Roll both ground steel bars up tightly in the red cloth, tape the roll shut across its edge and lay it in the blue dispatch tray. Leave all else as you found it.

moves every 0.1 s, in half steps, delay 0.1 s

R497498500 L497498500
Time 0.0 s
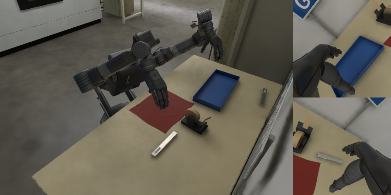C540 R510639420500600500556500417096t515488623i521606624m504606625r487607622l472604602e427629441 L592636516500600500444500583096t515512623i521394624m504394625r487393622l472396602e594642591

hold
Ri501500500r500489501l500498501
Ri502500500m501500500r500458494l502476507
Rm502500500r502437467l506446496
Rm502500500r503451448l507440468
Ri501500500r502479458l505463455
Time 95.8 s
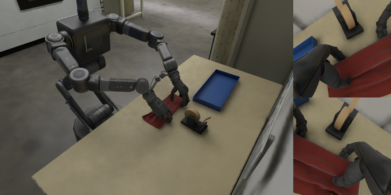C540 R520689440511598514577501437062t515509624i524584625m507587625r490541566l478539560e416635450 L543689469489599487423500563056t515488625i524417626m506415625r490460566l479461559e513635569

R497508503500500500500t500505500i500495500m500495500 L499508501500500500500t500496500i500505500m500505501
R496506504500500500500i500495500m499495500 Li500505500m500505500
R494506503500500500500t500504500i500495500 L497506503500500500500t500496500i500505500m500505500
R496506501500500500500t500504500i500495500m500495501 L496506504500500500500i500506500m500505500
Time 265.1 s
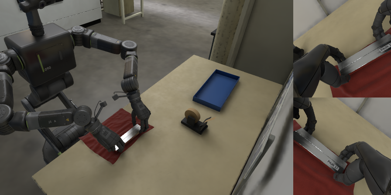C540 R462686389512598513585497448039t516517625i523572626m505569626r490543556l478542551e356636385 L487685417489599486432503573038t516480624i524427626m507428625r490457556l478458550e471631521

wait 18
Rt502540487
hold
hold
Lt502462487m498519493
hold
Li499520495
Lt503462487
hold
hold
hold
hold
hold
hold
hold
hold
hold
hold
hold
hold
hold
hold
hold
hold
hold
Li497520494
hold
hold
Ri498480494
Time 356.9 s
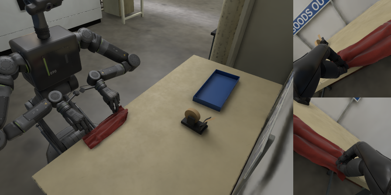C540 R421689416537590476569456443004t516538624i525557626m506556626r490541560l479540555e337662379 L452689452531590468430544557000t515459625i523453625m506451626r490457556l478458551e472663541

R494506506489500486500i498513499m501513499l500500502
R493510504484500482500r500501503l500500502e489512509
R496508504483500480500
R497510503482500476500i500501500
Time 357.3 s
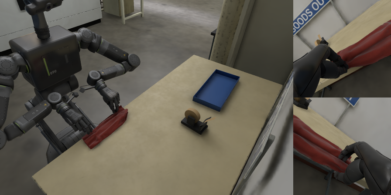C540 R421690416546583469565445447040t515520625i523574625m507575625r490540566l478540559e335664381 L452689452531590468430544557000t515459625i523453625m506451626r490457556l478458551e472663541

R497512503482500476500
R497514503480500475500
R497512503479500476500
R499512501480500475500e499516513
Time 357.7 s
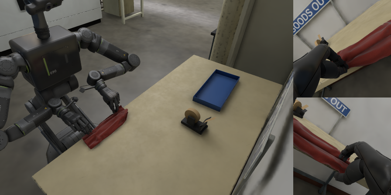C540 R421692416558570459554429455041t515519625i524575626m507575625r490540566l478540559e332669384 L452689452531590468430544557000t515459625i523453625m506451626r490457556l478458551e472663541

R500512500480500475500e503514511
R501514501479500473500e504516513
R501514501479500473500t500504500i500497500m500497500e506518514
R501510499480500475500t500506500i500495500m500495500
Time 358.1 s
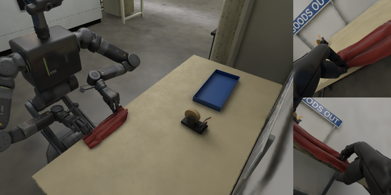C540 R421694416569552450540414467041t515519625i524574626m507575625r490540566l478540559e333672386 L452689452531590469430544557000t515459625i523453625m506451626r490457556l478458551e472663541

R503504497482500479500t500506500i500495500m500495500
R503498497t500505500i500495500m500495500
R501494499t500505500i500495500m500495500
R500490500503500503500t500505500i500494500m500495500
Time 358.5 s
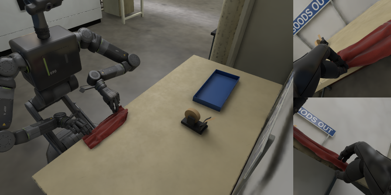C540 R422695415575538445529407476027t515526625i524568626m507568625r490540566l478540559e334673388 L452689452531590469430544557000t515459625i523453625m506451626r490457556l478458551e472663541

R500488500504500504500t500505500i500494500m500495500
R500488500506500508500t500505500i500494500m500495500
R499490501507500510500t500505500i500494500m500495500
R499488501510500513500t500505500i500494500m500495500
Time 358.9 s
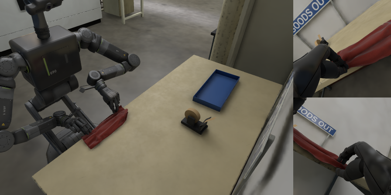C540 R422693416573542447533409473014t515533625i524560626m507562625r490540566l478540559e333672387 L452689452531590468430544557000t515459625i523453625m506451626r490457556l478458551e472663541

R500488500511500514500t500505500i500494500m500495500
R501488499516500518500t500506500i500493500m500495500
R503486497523500525500t500506500i500493500m500495500e501480484
R504484496531500537500t500506499i500492498m500494499e507474479
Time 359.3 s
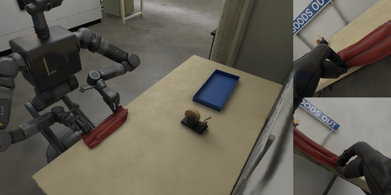C540 R421691416568555451542417465002t515538625i524554627m507556626r490540566l478540559e332670385 L452689452531590468430544557000t515459625i523453625m506451626r490457556l478458551e472663541

R507484496537500545500t500508499m500494500e514468474
R508484494540500551500t500504499m500494500e523464474
R507486496538500549500m500496499e527462476
R504492499528498534500t501511496i498496498m499496497r500500499e518474484
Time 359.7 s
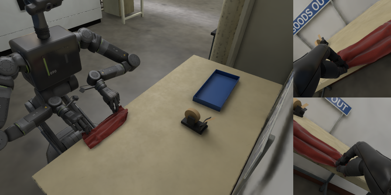C540 R422689415546583469564444447000t515537626i524548625m507551627r490540566l478540559e336663380 L452689452531590469430544557000t515459625i523453625m506451626r490457556l478458551e472663541

Rt502518494i498494498m499494496r500500497l501500498
R497500500t502521493i497493497m499493496
Rr500500497l501500497
Rr500500497
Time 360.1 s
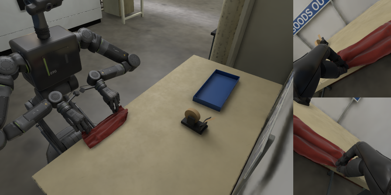C540 R422689415538590477570456443000t515538626i524548625m507551626r490540563l479540557e337661379 L452689452531590469430544557000t515459625i523453625m506451626r490457556l478458551e472663541

Rl500500498
Rr500500497l500500498
Rl500500498
Rr500500497l500501498
